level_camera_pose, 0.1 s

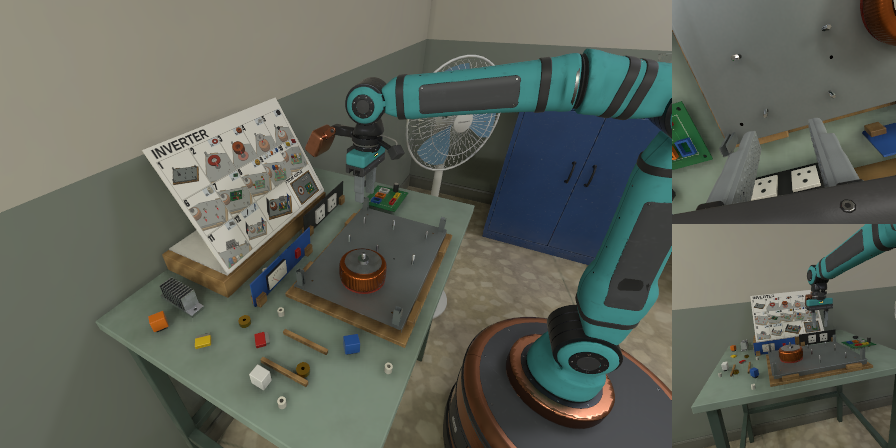R 67 421 727, 0 100 -1, -54 -1 -84, 44. Base. Camera 1385, -1 58 82, 100 1 0
R517605432500600499446499416044 B500500500

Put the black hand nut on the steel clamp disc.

R519607452500600500453500412044
